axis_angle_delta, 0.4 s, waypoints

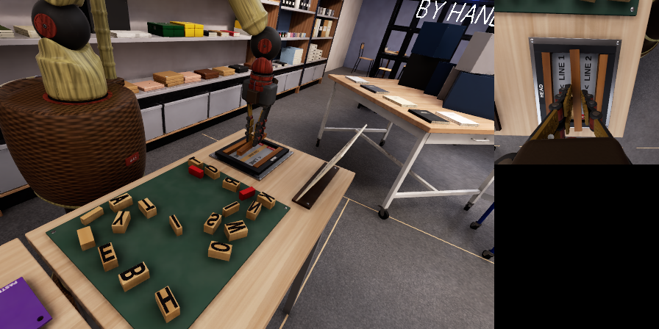R 573 139 62, 1 3 -100, -98 21 0, 16. Base. Camera 745 -567 411, -21 82 -53, 94 32 12

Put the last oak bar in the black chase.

position: 0.3 0.9 -0.6; rotation: 0.17 -0.06 -0.98 4.3; gripper: 1.4
base: 0.0 0.0 0.0
